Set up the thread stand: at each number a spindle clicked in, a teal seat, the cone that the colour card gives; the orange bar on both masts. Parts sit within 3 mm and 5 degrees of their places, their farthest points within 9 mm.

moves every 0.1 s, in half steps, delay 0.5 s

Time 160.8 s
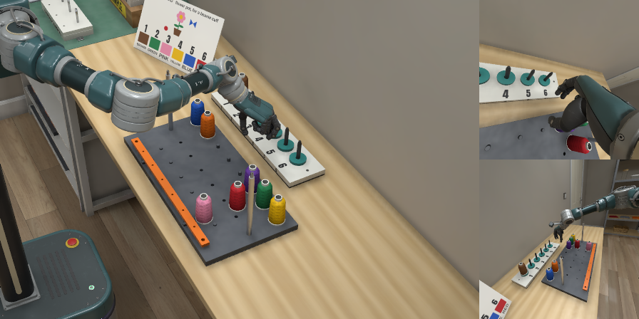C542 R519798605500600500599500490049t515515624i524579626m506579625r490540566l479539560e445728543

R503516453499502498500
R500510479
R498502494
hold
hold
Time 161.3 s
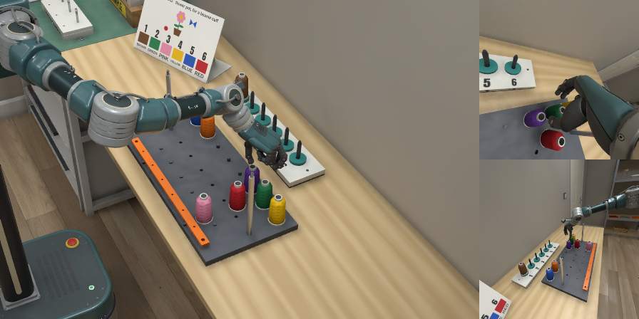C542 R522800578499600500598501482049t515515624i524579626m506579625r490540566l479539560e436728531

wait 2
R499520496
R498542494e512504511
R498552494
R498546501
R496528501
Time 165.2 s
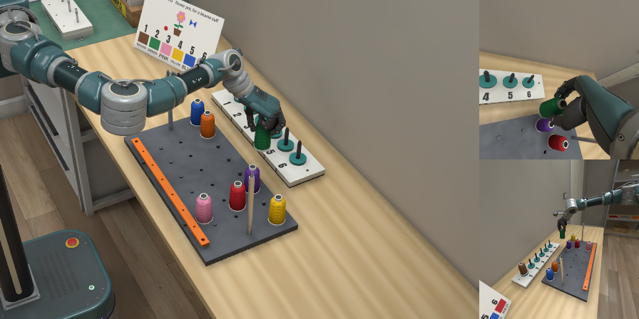C542 R522785599500600500599500489034t514521624i524570625m506570625r490541557l478541552e441724537

R489504610502488499500
R490502607500488500500
R488506608500488500500
R488508608500488500500
R489512605499490498500e514508590
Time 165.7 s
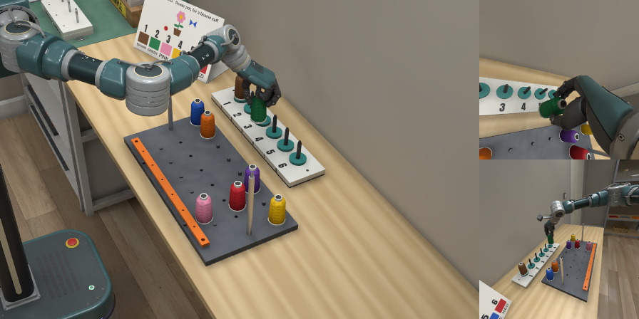C542 R519785629500600499600500501034t514521624i524570625m506570625r490542556l478542551e452725554

R490514599501492498500e509508587
R492516578t502511498r500501500
R494520550502496499500
R496512522
hold
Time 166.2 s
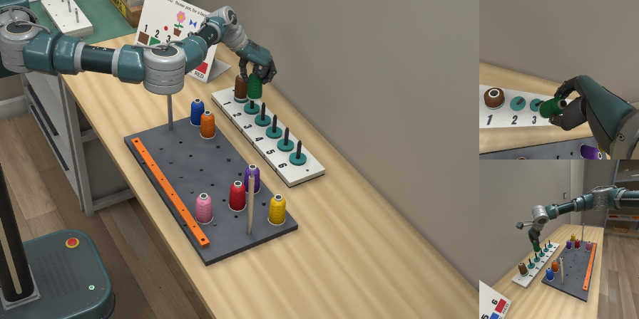C542 R517787658499600499599501512034t514521624i524570625m506570625r490542556l478542551e459727576

hold
hold
hold
hold
hold
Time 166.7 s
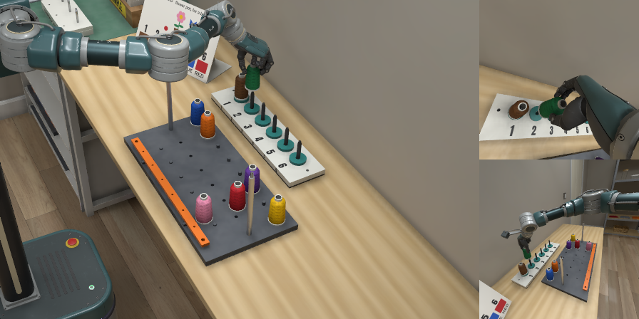C542 R516792673500600500599500516034t515521624i524570625m506570625r490543556l478542551e460729592

R498514499
R497528497
R498536499
R498538501
R496550501
R496560499e496528514
R496554499e498520515
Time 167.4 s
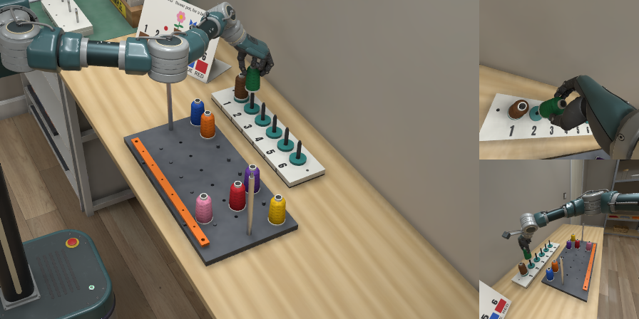C542 R516794672500600500599500516034t515521624i524570625m506570625r490543556l478542551e460730592

R498538501e498518513
R498518501
hold
hold
hold
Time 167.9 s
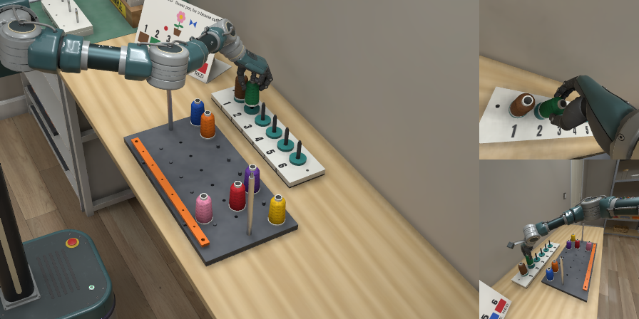C542 R516807672500600500599500516034t515521624i524570625m506570625r490543556l478542551e459736593

hold
R496498501t500506499i500497499m500498499
Rt500501500i500500501m500499500
R496496501t500499500i500501500m500501500
R498492501t500498500i500501500m500502500
R498474501t500498500i500502500m500502500
R496456495t500497500i500503500m500503500
R488448466t500496500i500507500m500506500r500499504l500498503
R478452433498502501500m500506500l500499503
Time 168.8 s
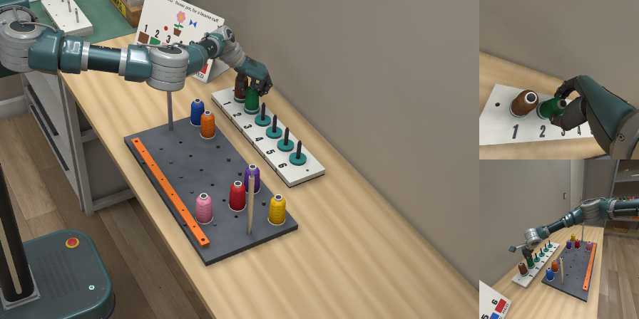C542 R517811672500600500599500516036t515520624i524571626m506571625r490543556l478542551e459738594

R471464409r500498507l501498506
R469476401500502500500l500500504e486482398
R467486397r500501503l500500503e481480401
R466492398501502502500r500500502l500500502
R466496398499502502500r500500502
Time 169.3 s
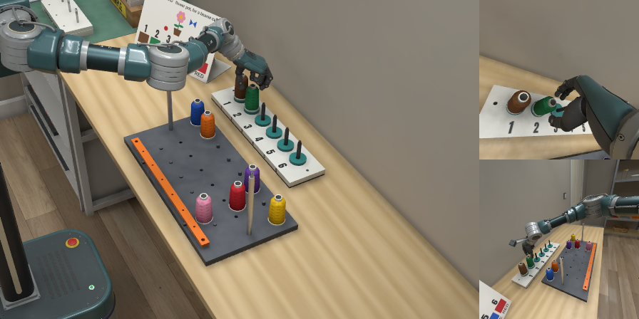C542 R515802668500600500599500515045t515516624i524577626m506576625r490542558l478541552e460735590

R467496397498504501500r500499502
R467498397l500500501
R467498395501502502500
R467500395501502502500l501499501
R467500397500504500500
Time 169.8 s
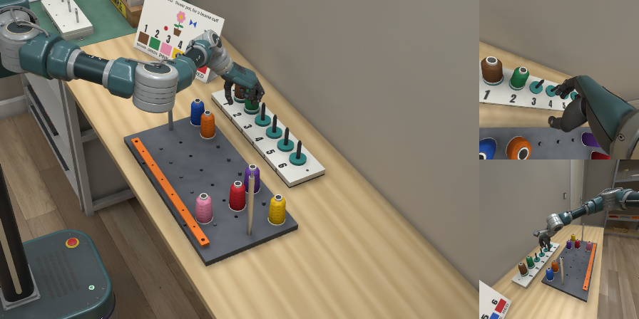C542 R507797640500600501599500513049t515515624i524579626m506579625r490541564l478540558e455729562

R468500399
R468500399498502501500
R467502397498502501500
R467504397500502500500
R469504396500502500500
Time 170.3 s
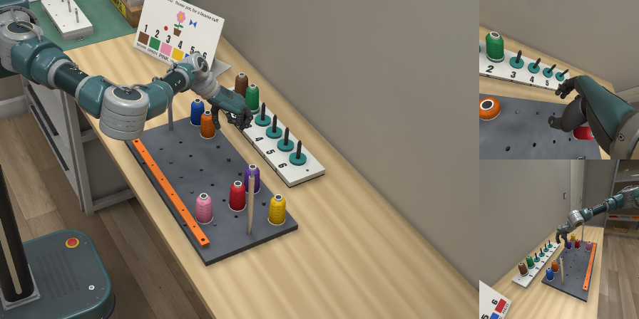C542 R499797611500600500599500511049t515515624i524579626m506579625r490541566l479539559e441728537

R469506396501504502500
R469510401
R470512407500502500500e422492469
R477516428
R484518453
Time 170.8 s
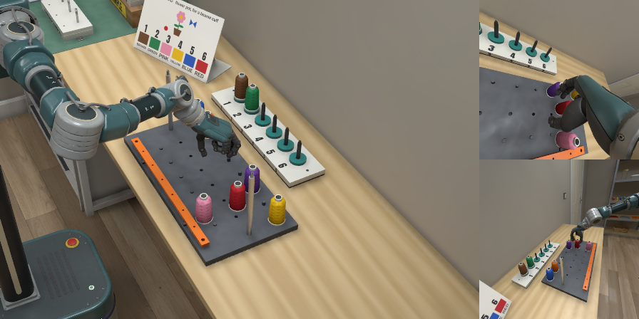C542 R491798583500600500600500509049t515515624i524579626m506579625r490541566l479539559e420725518

R491512478
hold
R498500501
hold
hold
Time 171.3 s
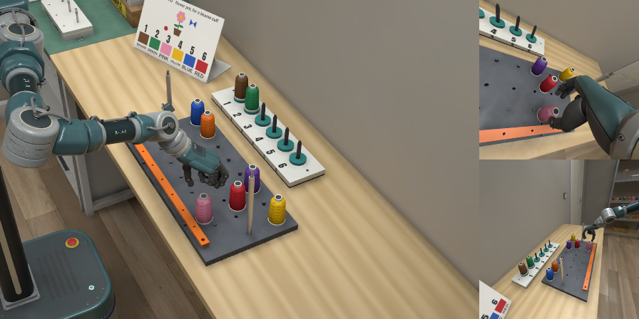C542 R484801559500600500600500507049t515515624i524579626m506579625r490541566l479539559e400722509

R501510498
R505522494
R503536497
R500544500
R496542501
R496530501
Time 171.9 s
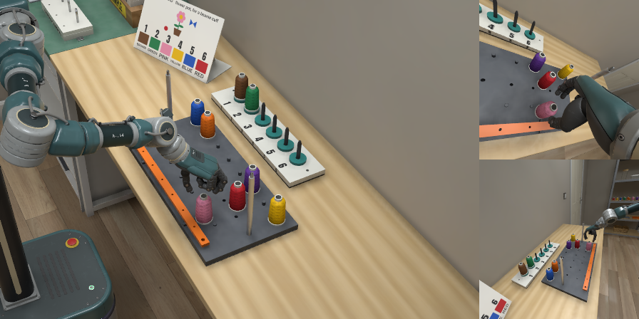C542 R483803557500600500600500507049t515515624i524579626m506579625r490541566l479539559e398722509

R497514503
R498504501
hold
hold
hold
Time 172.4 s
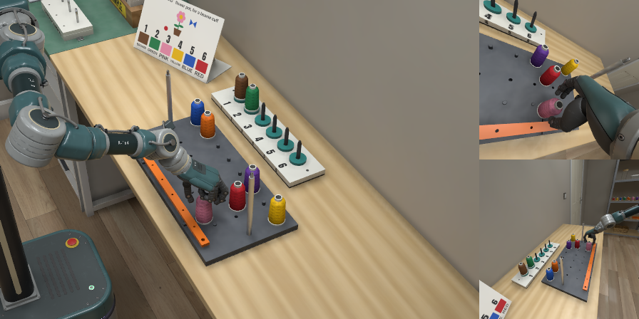C542 R484812556500600500600500507049t515515624i524579626m506579625r490541566l479539559e402723510

Rt500505500i500494500m500495500
hold
Rt500505500i500494500m500495500
Rt500504500i500493499m500495500
Rt500504500i500493500m500495500
Rt500504500i500497500m500495500
Rt500501500m500499500
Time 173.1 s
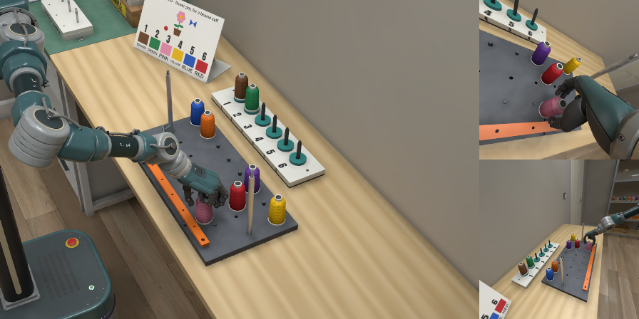C542 R484814556500600500600500507048t515515624i524578626m506578625r490541566l479539559e403723510

Rt501506499i499498499m500498499l500500499
Rt501511498i499495498m500497498r500500497l500500498
Rt501513497i499494498m500495498l501500497
R498492501t501511498r500500497
R499478502t501512498i499493499m500494499r500500497l501501497
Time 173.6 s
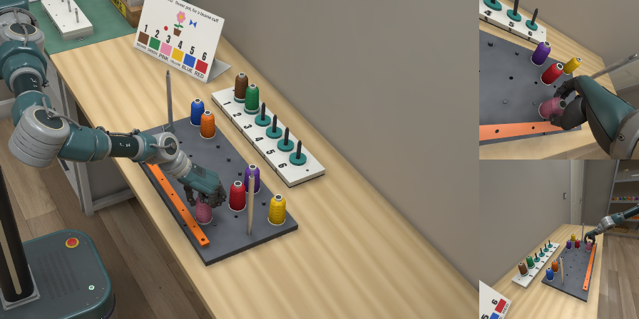C542 R484814556500600500600500507036t515520625i524570626m506571626r490541566l479539559e403723510

R502462514
R510450533r500500497l500500498
R520448559r500500497l500500498
R530456579
R534466592r500501497l500501498
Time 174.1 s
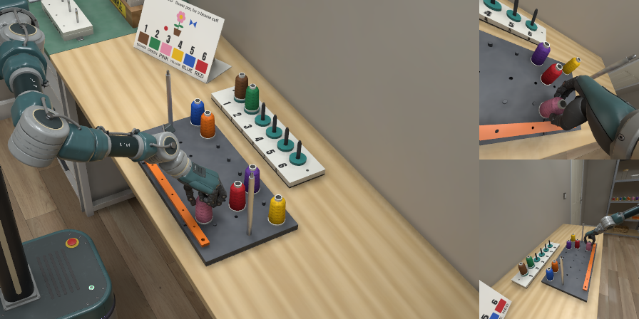C542 R484813556500600500600500507034t515521624i524570625m506571625r490540563l479539556e403723510

R537474596
R535476596e579508541
R534478594r499501499l500501499e581502549
R534480594e577500555
R535482596499500498500e574502561
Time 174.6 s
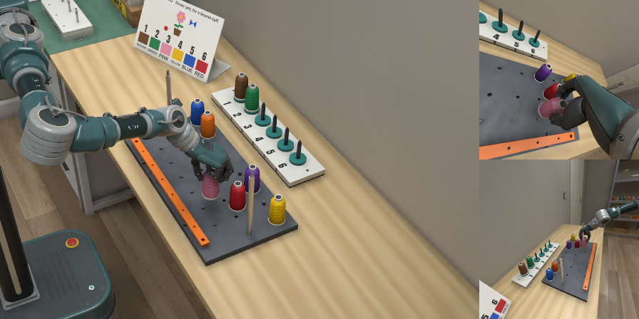C542 R490801569500600500600500507034t515521624i524569625m507570625r491540559l479540553e407724512

R535482596r500502499
R535482596
R535484596
R535486596
R535486596e555496586
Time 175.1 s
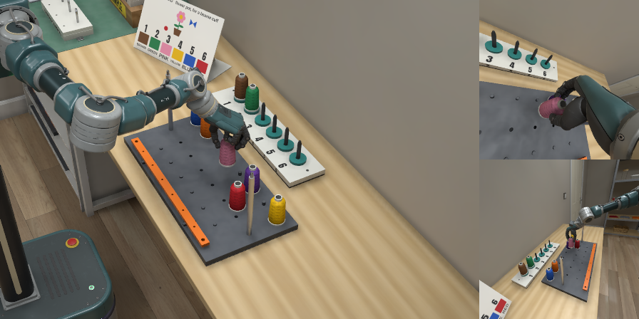C542 R500796595500600500600500507034t515521624i524569625m507570625r490542556l478541551e429726524

R535486596
R535486596499500498500
R535490596
R534492594
R533494590
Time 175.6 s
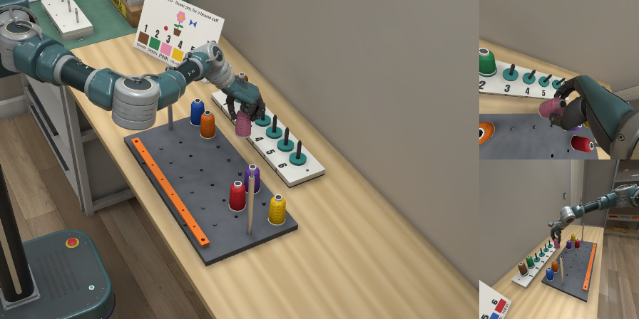C542 R510792621500600500600500507034t515521624i524569625m507570625r490543556l478541551e446727544

R527500577e517502587
R519508557
R510506533
R501504512
hold
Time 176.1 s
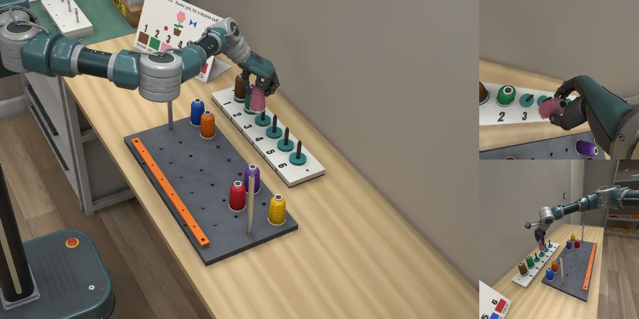C542 R521790647499600500600501506034t515521624i524569625m507570625r490543556l478541551e458727569

hold
hold
hold
hold
hold
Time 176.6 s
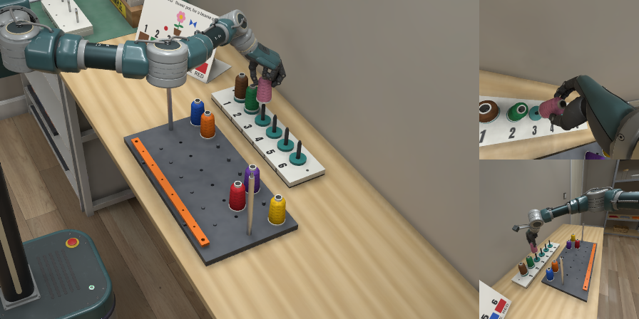C542 R525791658500600500600500507034t515521624i524569625m507570625r490543556l478541551e460728584

R496512501
R496526501
R496536501
R498538501t500512498
R496550501
R496560501
R496554501
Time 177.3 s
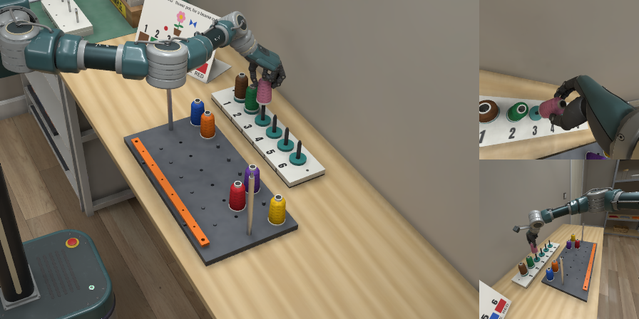C542 R525793658500600500600500507034t515521624i524569625m507570625r490543556l478541551e460728584

R496536501
R496518499e501506510
hold
hold
hold
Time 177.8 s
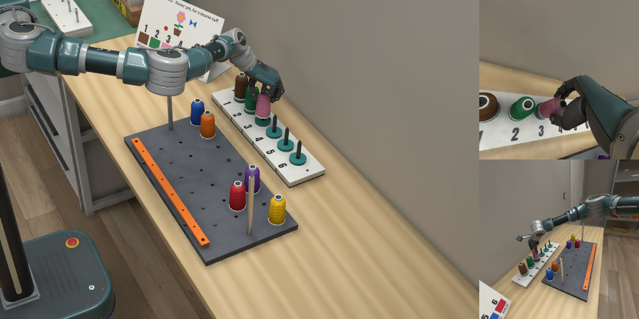C542 R525807658500600500600500506034t514521624i524569625m507570625r490543556l478541551e459735586

hold
R498498501t501509498i500496499m499496498
Rt500503500i500499500m500499500
R498496501t500499500i500501500m500501500
R498492501t500499500i500501500
R496476495t500498500i500502500m500502500
R497458484500502500500t500498500i500503500m500503500
R500454450500506500500t500495500i500507500m500506500r500499501l500499501
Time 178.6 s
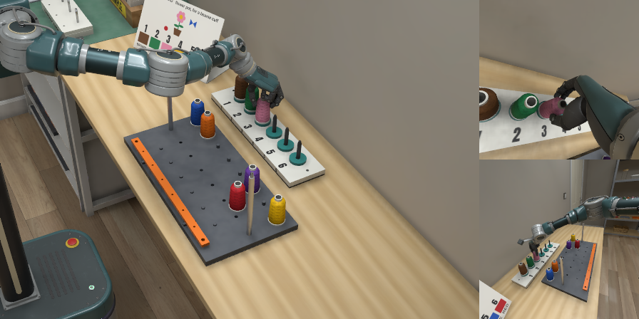C542 R525811658500600500600500506034t514521624i524569625m506570625r490543556l478541551e459737587

R503462418500508500500i500507500m500506500r500499502l501498503
R507472396500510500500t501497500r500498506l500498505e489480422
R505480390500512500500r500499504e482484420
R505486390500514500500t501500500r500498506e480488425
R506492392500514500500r500499505l501500502e477492430
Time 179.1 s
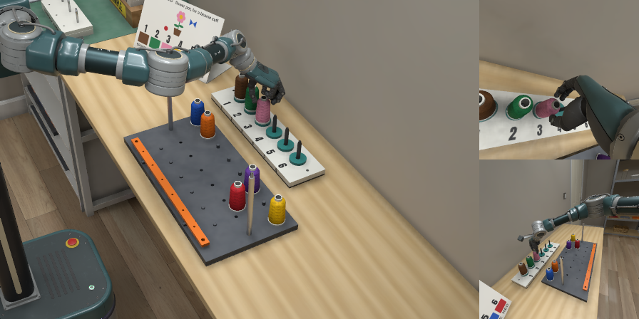C542 R525805655500600500600500505040t514518624i524573626m506574626r490543556l478541551e459735584

R506494392498516501500e474494435
R505494390498516501500l500500502e471496436
R505496390500516500500l500500502e470494440
R506498388500516500500
R507498389500516500500
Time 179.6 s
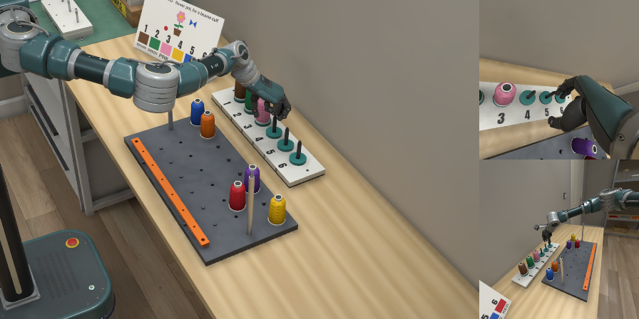C542 R527799627500600500600500494049t515514624i524579626m506579626r490540563l478539556e455730563

R505500390500516500500
R505502390500516500500
R507502389498514501500
R506504392498512501500
R505510398499510498500
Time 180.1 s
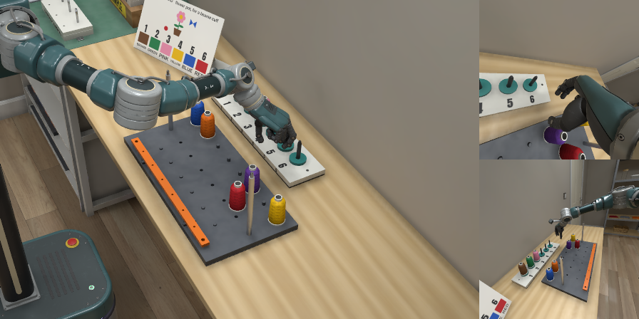C542 R529798596500600500598500480049t515514624i524579626m506579626r490540566l479539559e447728546

R504516422499508498500e485498484
R501516448500506500500
R500510477
hold
hold
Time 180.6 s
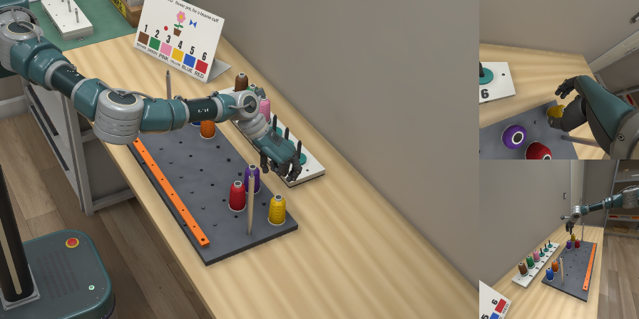C542 R531800566500600500594500467049t515514624i524579626m506579626r490540566l479539559e439728534

hold
R496498501
hold
hold
R494520500
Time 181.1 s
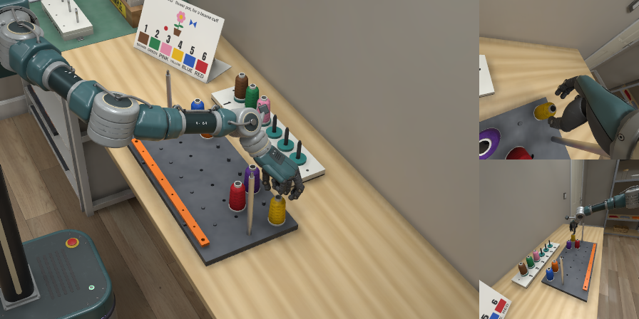C542 R532803557500600500593500464049t515514624i524579626m506579626r490540566l479539559e436728532

R491542498
R493552498
R496548499
R496528501
R496508501
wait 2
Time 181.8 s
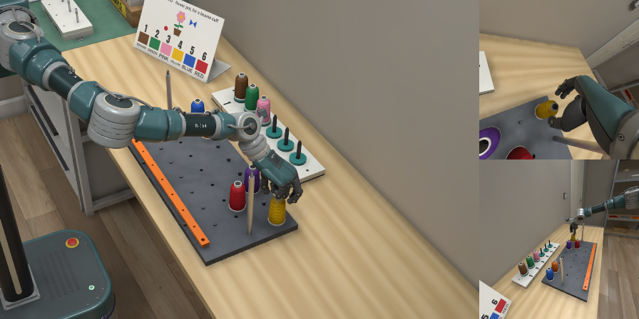C542 R531807556500600500593500464049t515514624i524579626m506579626r490540566l479539559e437729532

hold
Rt500503500i500497500m500497500
Rt500505500i500494500m500494500
Rt500505500
Rt500505500i500494500m500494500
Rt500504500i500494500m500494500
